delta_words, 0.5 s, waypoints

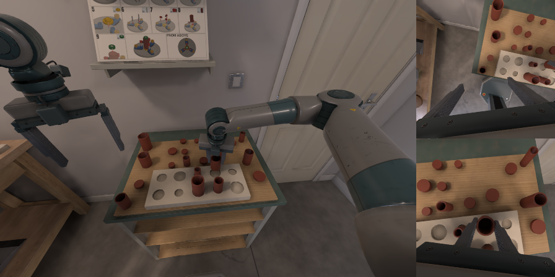R 37 485 428, 3 97 24, 99 1 -16, 48. L -323 281 276, 0 100 0, 90 0 44, 128. Base. Camera 595, 0 64 77, 100 0 0

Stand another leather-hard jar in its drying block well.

R left 2 down 6 near 19 tipnear 1 close 2 L right 0 B500500500
